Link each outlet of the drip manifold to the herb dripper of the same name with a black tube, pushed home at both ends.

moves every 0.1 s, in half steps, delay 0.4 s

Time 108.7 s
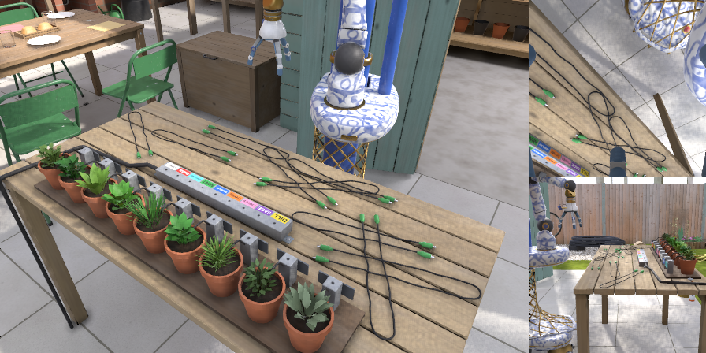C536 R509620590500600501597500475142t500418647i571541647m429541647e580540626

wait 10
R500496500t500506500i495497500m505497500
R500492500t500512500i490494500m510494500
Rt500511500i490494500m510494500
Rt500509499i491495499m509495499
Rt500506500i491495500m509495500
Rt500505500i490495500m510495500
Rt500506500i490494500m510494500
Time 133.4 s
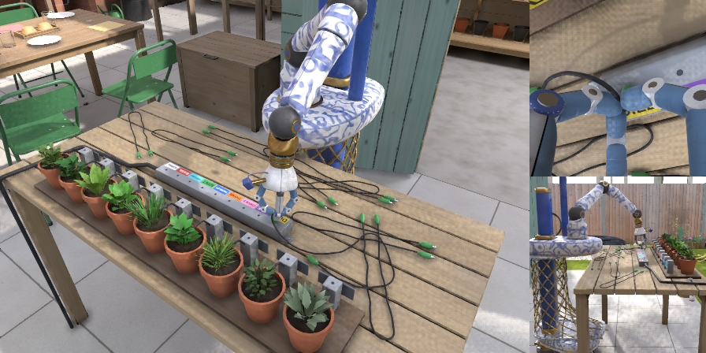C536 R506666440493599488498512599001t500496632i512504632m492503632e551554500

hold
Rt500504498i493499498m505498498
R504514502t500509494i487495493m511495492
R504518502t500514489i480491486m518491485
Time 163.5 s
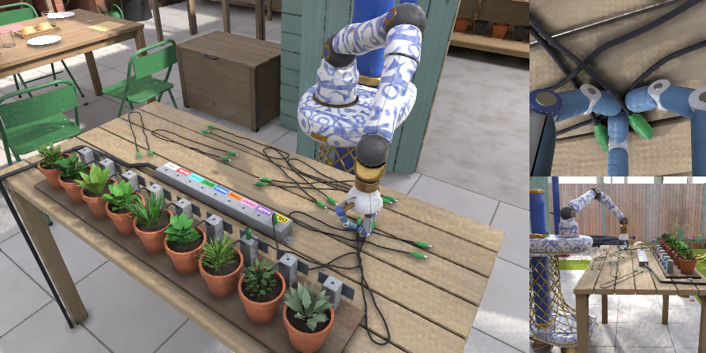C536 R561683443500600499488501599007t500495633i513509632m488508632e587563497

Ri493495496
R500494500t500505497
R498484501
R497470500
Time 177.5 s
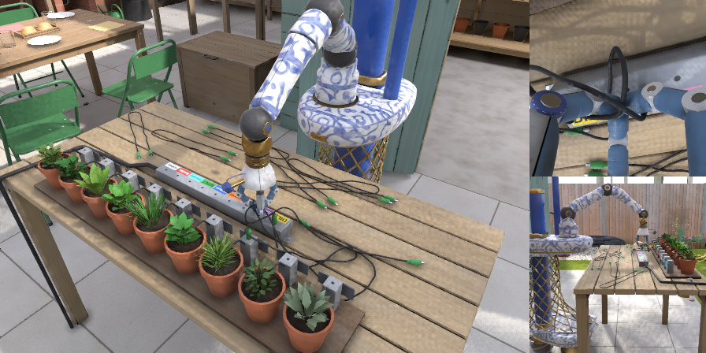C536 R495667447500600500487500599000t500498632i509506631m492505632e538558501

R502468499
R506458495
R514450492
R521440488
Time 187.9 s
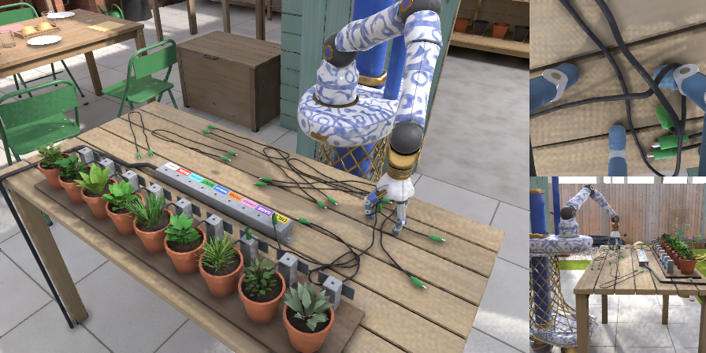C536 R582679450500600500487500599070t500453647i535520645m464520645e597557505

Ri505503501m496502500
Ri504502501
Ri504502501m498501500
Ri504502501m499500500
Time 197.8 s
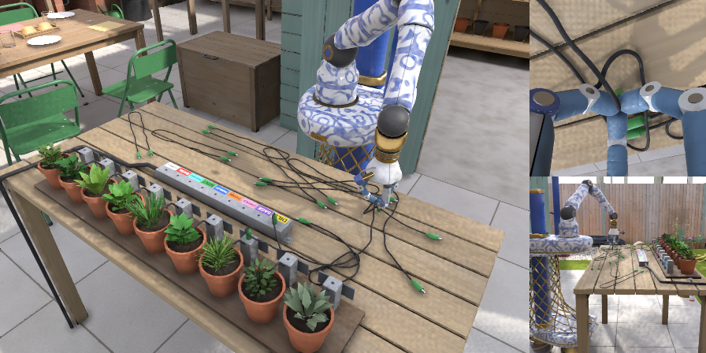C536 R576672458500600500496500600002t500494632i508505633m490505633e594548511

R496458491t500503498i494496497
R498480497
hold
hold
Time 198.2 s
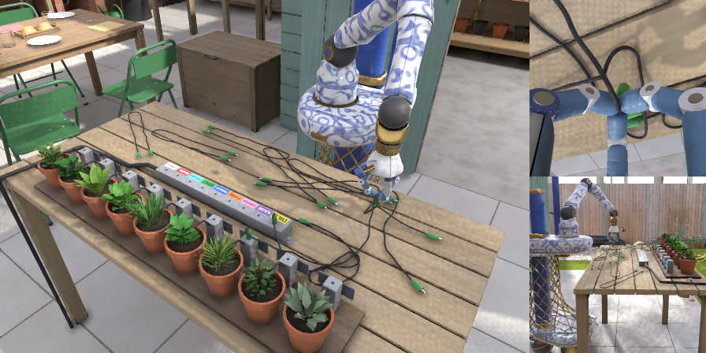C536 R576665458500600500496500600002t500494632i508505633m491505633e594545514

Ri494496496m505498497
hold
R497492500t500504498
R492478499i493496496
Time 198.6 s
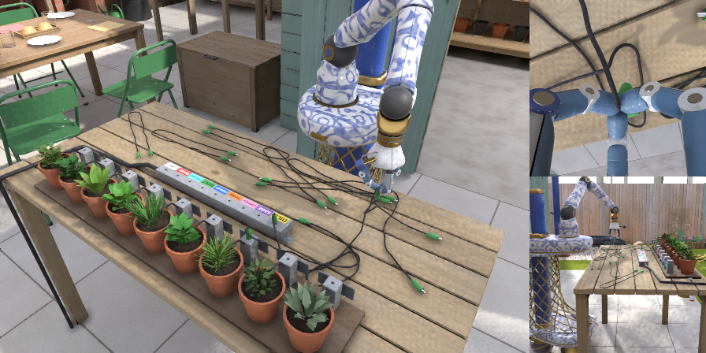C536 R575660457500600500496500600002t500494632i508505633m491505633e593543516

R476460497498502501500m505497496
R450446496496502501500
R428442492494504499500t500504497
R415450492494504499500i493496495
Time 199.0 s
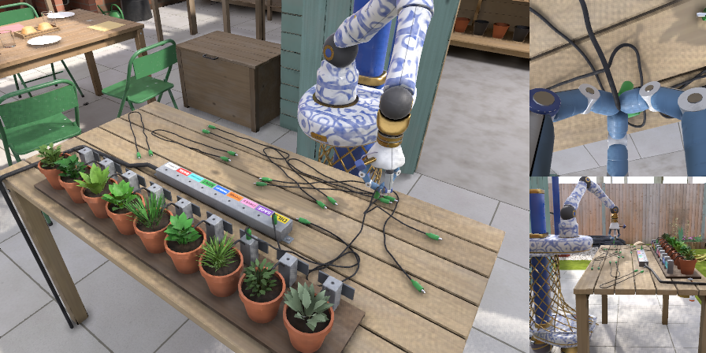C536 R575659457500600500496500600001t500494632i508505633m491505633e593543516

R411460490494504502500
R406470489494504502500
R403478488494504502500i492495495
R403484491493502500500m506497495
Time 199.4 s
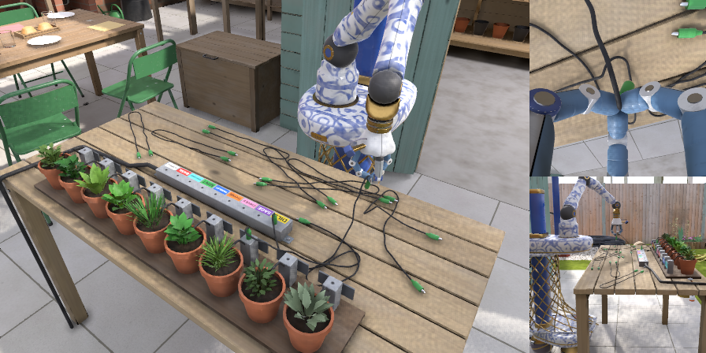C536 R563647455500600496499504600001t500494632i508505633m492505633e585536520

R404490490493502500500
R401496490494504502500t500505497
R401504490492504503500
R401510490491504501500
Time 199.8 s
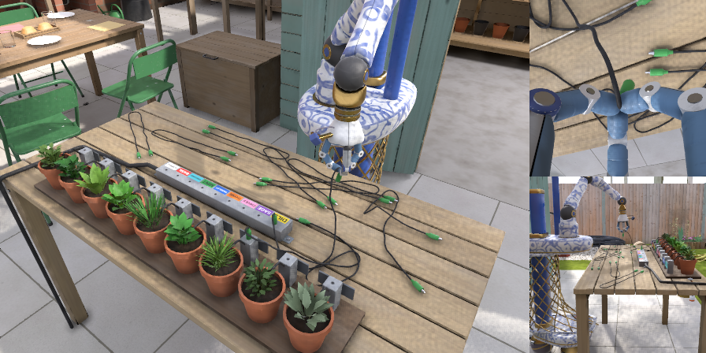C536 R542641453499600492501508600000t500494632i508505633m492505632e576535518

R404518490493504500500
R409528489493504500500i491495494m506496495
R414540490491504501500
R425556492
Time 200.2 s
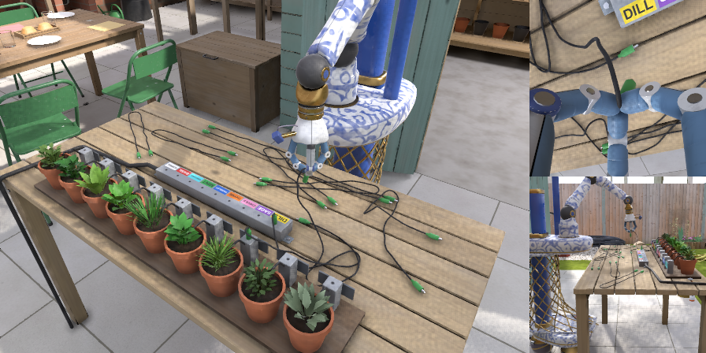C536 R523641451499599488503513599000t500494632i508505633m492505632e568537515

R444560494496502501500
R469548495
R490528500
hold
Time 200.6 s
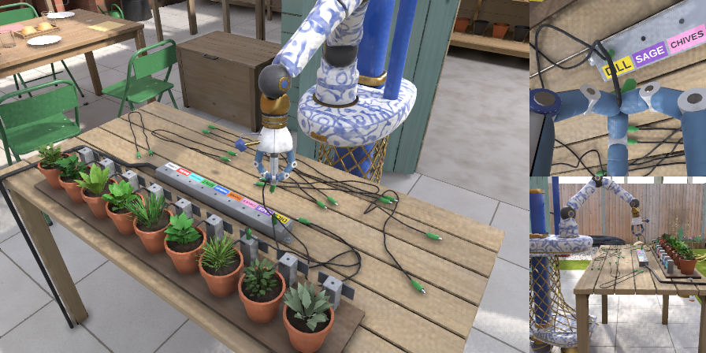C536 R501649449498598482506518598000t500495632i508505633m492505632e553546506

R500502500498500501500
hold
hold
hold
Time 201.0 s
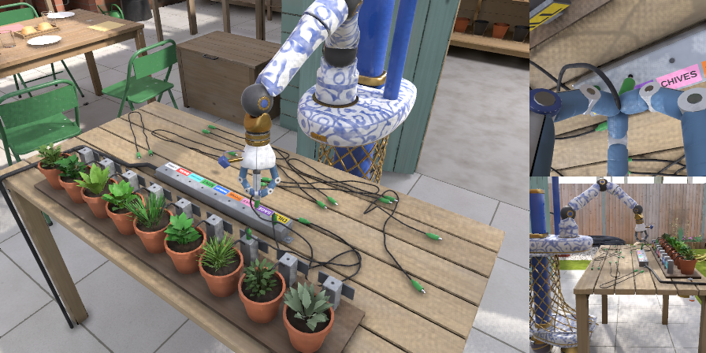C536 R495658449498598481507519598000t500495632i508505633m492505632e548550504

R503504500
R504510499
R504512499
R504510502
R504510502
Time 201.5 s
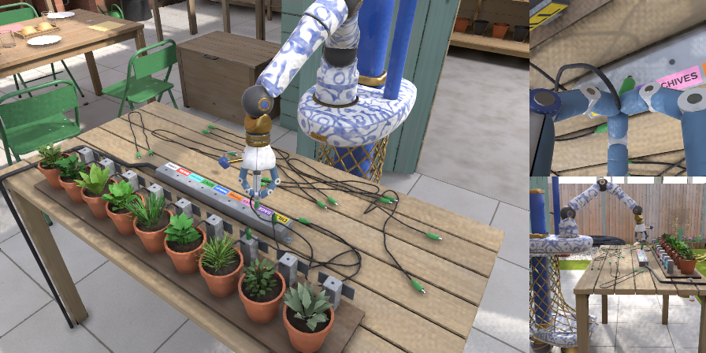C536 R495658449498598480507520598000t500495632i508505632m492505632e548550504

R504510499
R503508500
hold
hold
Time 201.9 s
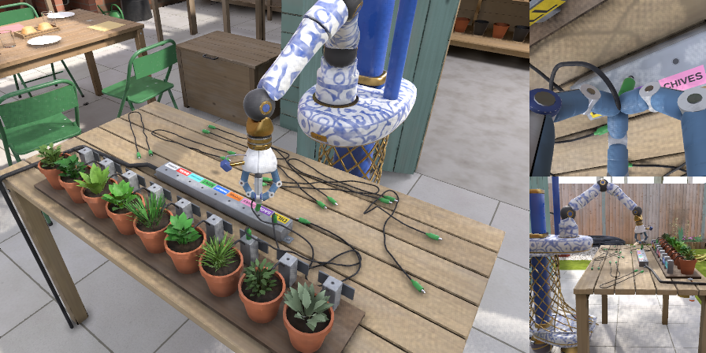C536 R496660449498598480507520598000t500495632i508505632m492505632e548550503

hold
hold
R500500500
R501502502
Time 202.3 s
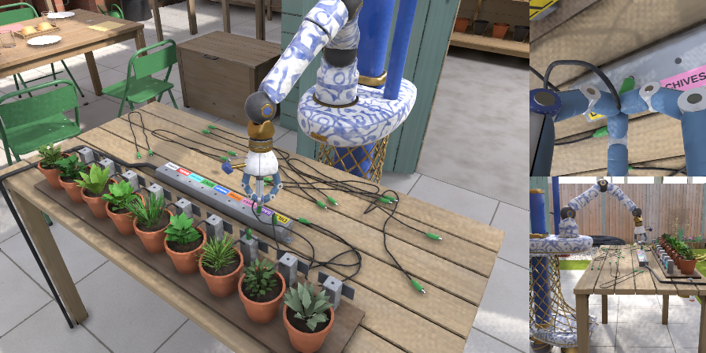C536 R496662449498598480507520598000t500495632i508505632m492505632e548551503

R501504502
R503504500
R503504500
R503504500
R503506500
hold
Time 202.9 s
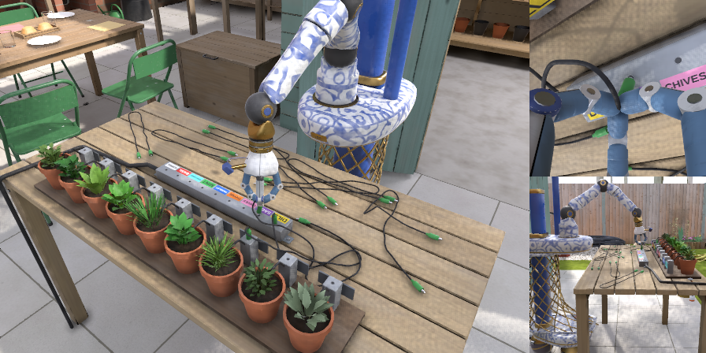C536 R496663449498598480507520598000t500495632i508505632m492505632e548551503

R500504500
R498506501
R500500500
R500498500
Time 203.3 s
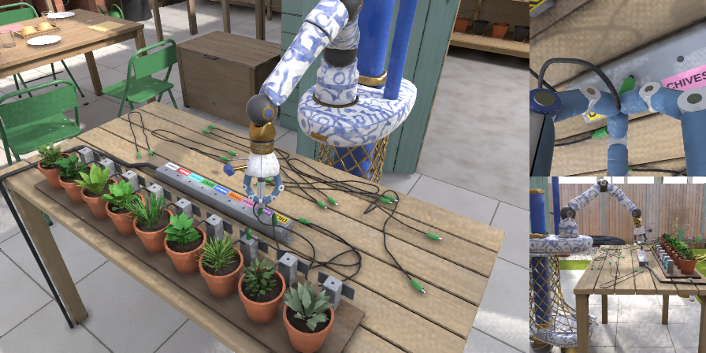C536 R497664449498598480507520598000t500495632i508505632m492505632e548551502

hold
hold
hold
hold
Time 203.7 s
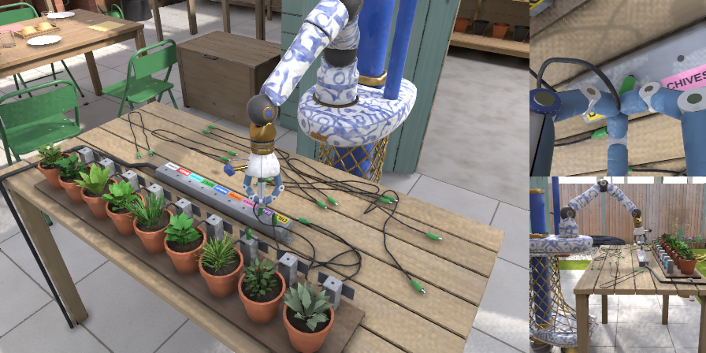C536 R497664449498598480507520598000t500495632i507505632m492504632e549551502

R496502498504500499500
R493504497512500499500
R493504497514500500500
R493506500516500498500
R493508500516500498500i492495495
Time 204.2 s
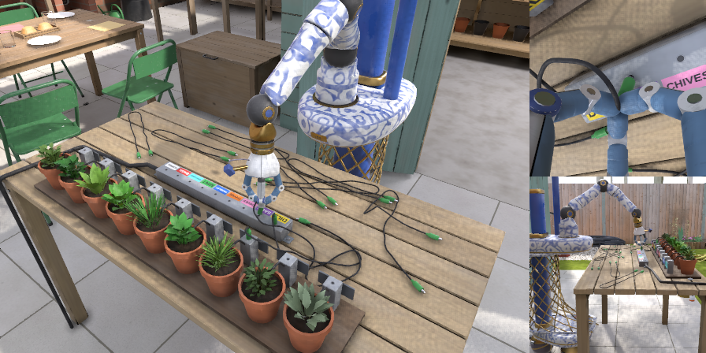C536 R497664449498598480507520598000t500495632i507505632m492504632e548551502

R492508499516500498500
R494510499513500498500
R496510501510500500500
hold
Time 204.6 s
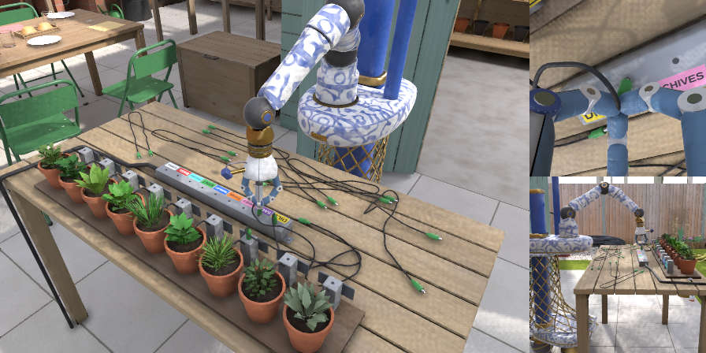C536 R496664449499600491507509599000t500495631i507505632m492504632e549558498

hold
hold
R501508502t500508495i487492491m511494491
R504510502t500513490i481489483m517490484
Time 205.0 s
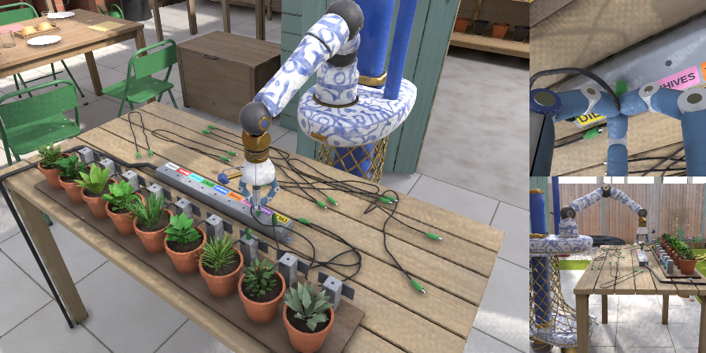C536 R494665449500600500507500600000t500495631i507504632m492504632e549561496

R504514502t500514489i479488481m519490482
R504516502
R501520502m519490483
R500522500
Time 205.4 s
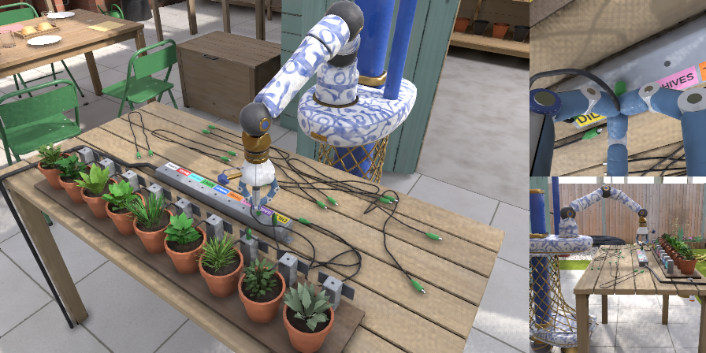C536 R494665449499600500507500600000t500495631i507504631m492504631e549561496

R500524500i480488483
R500526500
R501520502
hold
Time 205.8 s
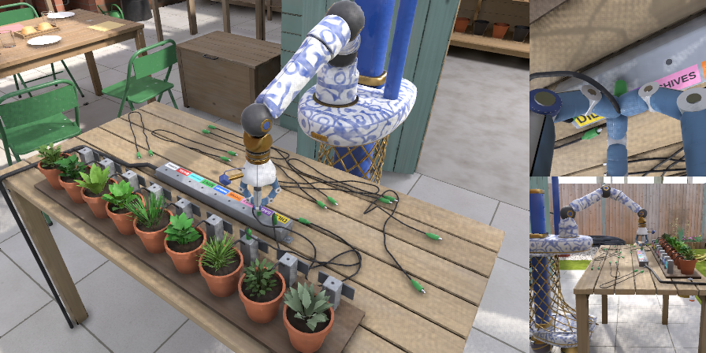C536 R495666449499600499507501600000t500496630i507504630m492504630e549561496

hold
R503514500t500511492i482490485m516491486
R501508502t500499498i494497495m505498495
R500504500t500486502i508505501m492505501
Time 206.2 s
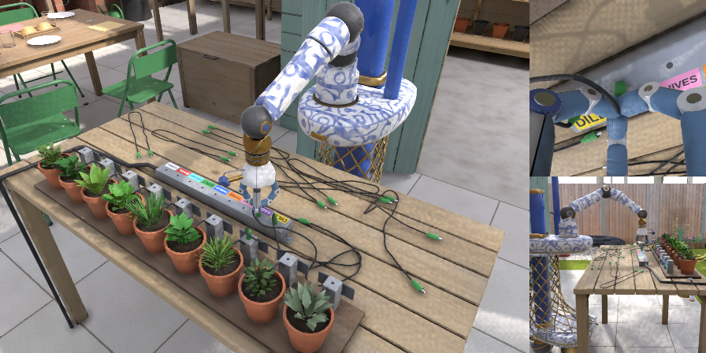C536 R495667449499600499507501600000t500496630i507504630m492504630e549562495

R500500500t500481503i513509502m487509502
R500496500t500480505i515510504m485510504
R500492500t500490502i510506502m491506502
R501488502t500498500i504502501m497502501
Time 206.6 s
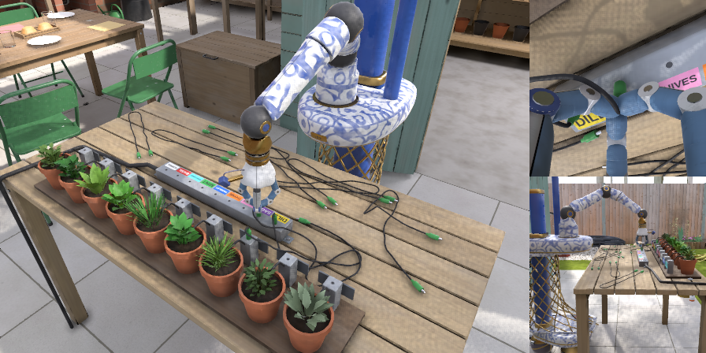C536 R495667449500600500507500600001t500493628i508503629m491503629e549562496

R502486503
R506480508i499499500
R510474515
R514472519500494500500
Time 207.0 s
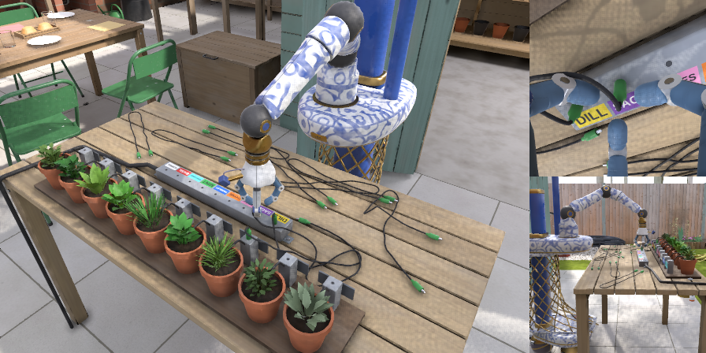C536 R495666449500600500507500600034t500475633i521512633m478512632e549562496

R518472522502482499500
R524468527502458499500
R528464532500436500500
R528468529500428500500
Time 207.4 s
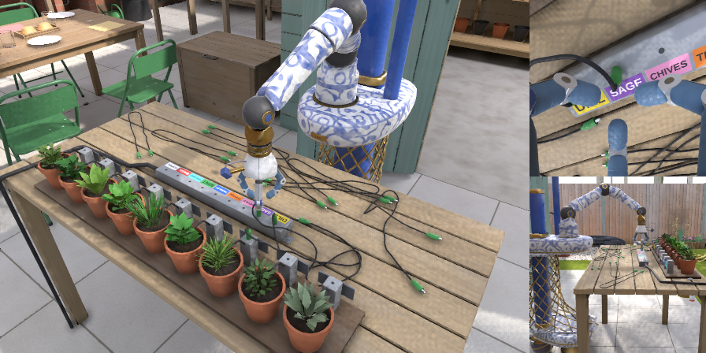C536 R496661452499600500506500600033t500476632i521512633m479512633e551558498

R526474526500426500500
R524478523500424500500
R524480523500424500500
R522484521501424502500
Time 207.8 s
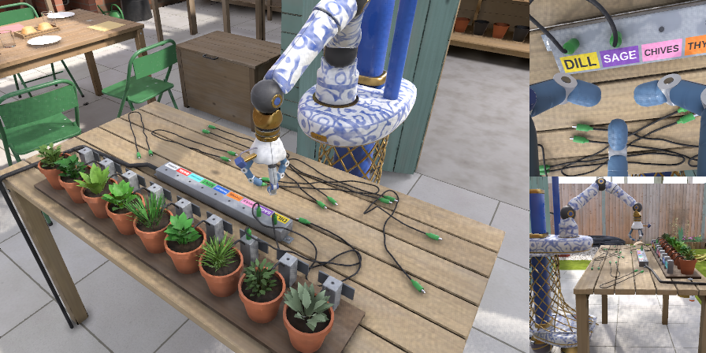C536 R503653458500600499463500593033t500476632i521512633m479512633e553546506

R521486519501424502500
R520490518502424499500
R519494516502428499500
R513500511500446500500
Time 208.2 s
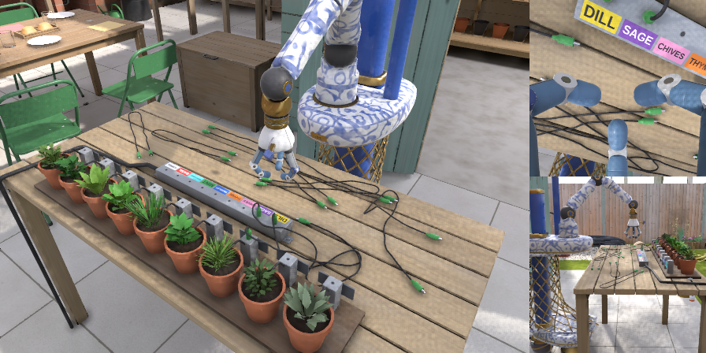C536 R508649463500600499418500557033t500476632i521512633m479512633e553538514

R509504509500468500500
R505502504500486500500
hold
hold
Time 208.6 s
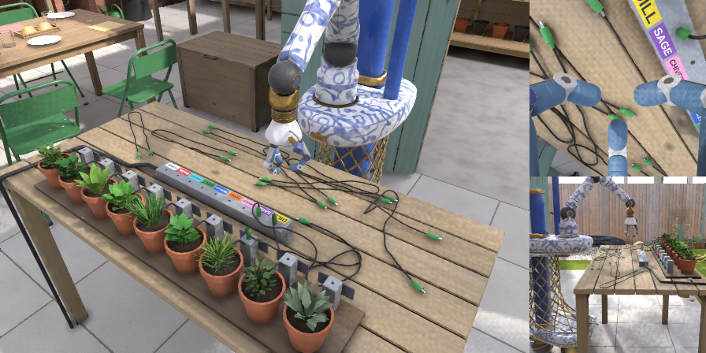C536 R512647466500600500401500513033t500476632i521512633m479512633e552535518

hold
B502503500
B508513500
B517526500
B524537500
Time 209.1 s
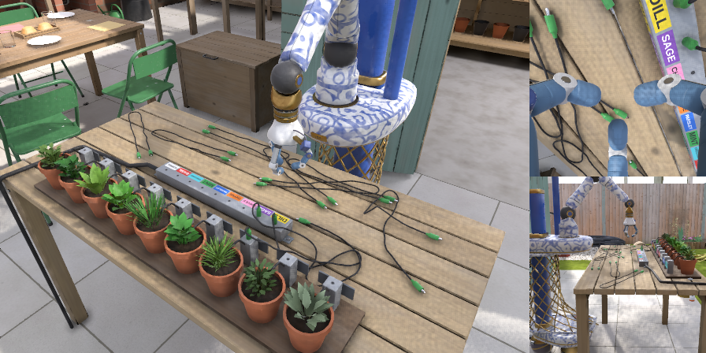C536 R513648467500600500400500503033t500476632i521512633m479512633e551534519

B528544500
R498500501 B530546500
B527542500
R498500501 B522534500
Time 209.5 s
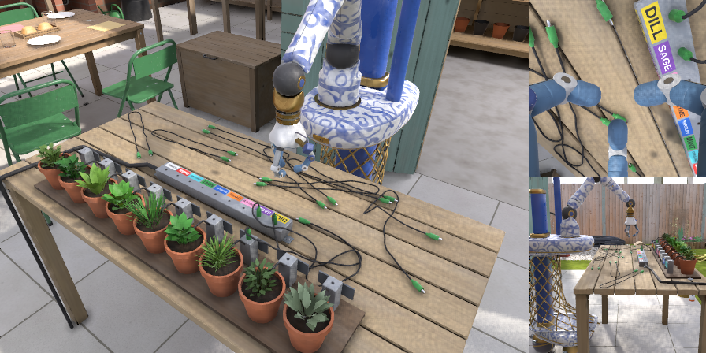C536 R516647458500600500400500503033t500476632i521512633m479512633e555534508

B515523500
hold
hold
hold
